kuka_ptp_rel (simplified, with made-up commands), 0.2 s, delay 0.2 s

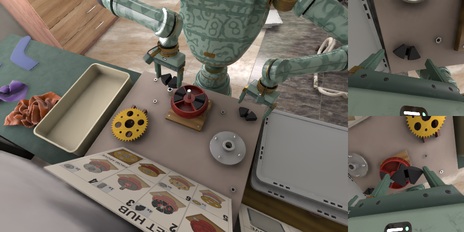R joints 107 23 -96 103 -122 105 56, 458 -64 235, 16 -3 -99, -15 -99 1, 86. L joints 57 71 -74 133 -146 91 16, 351 276 71, 16 -6 -99, -33 -94 0, 110. Torso joints 386. Base. Camera 842 193 755, -41 -28 -87, -43 90 -9

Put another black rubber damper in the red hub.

R: PTP_REL {A1 -3.90, A2 -3.02, A3 -1.27, A4 -3.47, A5 -1.68, A6 -3.91, A7 -0.81}
R: GRIP(76.8)
L: PTP_REL {A1 -0.05, A2 0.11, A3 0.02, A4 0.08, A5 0.02, A6 -0.09, A7 0.03}
